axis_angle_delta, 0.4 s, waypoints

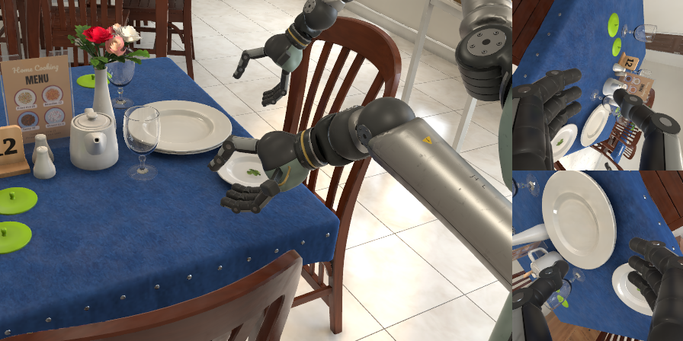R 285 -700 159, 45 -33 -83, -68 47 -56, 72, tips 0 -45 144, 23 44 147, 0 45 147, -23 45 146. L 574 -285 214, 52 -62 -59, 37 -46 81, 38, tips 0 28 145, 23 -27 146, 0 -27 146, -23 -27 146. Camera 964 397 731, -46 -71 -53, -87 49 9

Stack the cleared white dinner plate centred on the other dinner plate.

right position: 0.0 0.0 0.1; rotation: -0.21 -0.98 0.04 0.8; gripper: 7.0; thumb: 0.0 -0.1 0.0; index: 0.0 -0.1 0.0; middle: 0.0 -0.1 0.0; ring: 0.0 -0.1 0.0
left position: 0.1 -0.1 -0.1; gripper: 3.8; thumb: 0.0 0.0 0.0; index: 0.0 -0.1 0.0; middle: 0.0 0.0 0.0; ring: 0.0 -0.1 0.0
